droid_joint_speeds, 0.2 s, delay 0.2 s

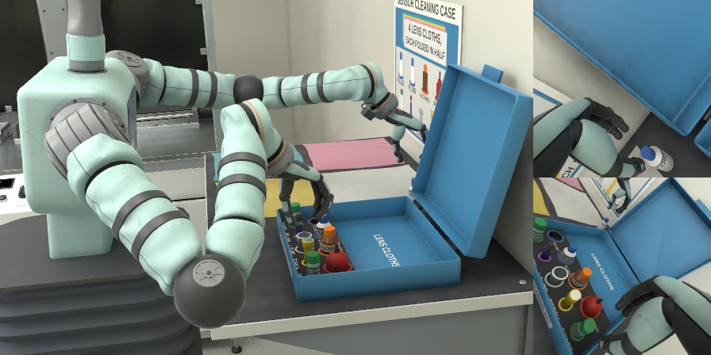R joints 37 54 -20 144 92 -122 90, 382 -179 152, 0 -1 -100, 95 32 0, 36, tips 12 15 105, 17 63 105, 4 63 105. L joints 71 36 -46 68 69 -77 53, 681 143 122, 4 -2 -100, -98 17 -4, 36, tips 12 -15 105, 17 -64 105, 3 -64 106. Torso joints 258. Base. Camera 224 -1177 591, 9 94 -34, 99 -12 -7

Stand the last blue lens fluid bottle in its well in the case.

[0.00, 0.00, 0.00, 0.00, 0.00, 0.00, 0.00, 0.55, 0.000, 0.000, 0.000, 0.000, 0.000, 0.000, 0.000, 0.000, 0.000, -0.03, -0.03, -0.01, -0.06, -0.06, 0.09, -0.03, 0.55, 0.000, 0.000, 0.000, 0.000, 0.000, 0.000, 0.000, 0.000, 0.000, 0.000, 0.000, 0.000, 0.00]
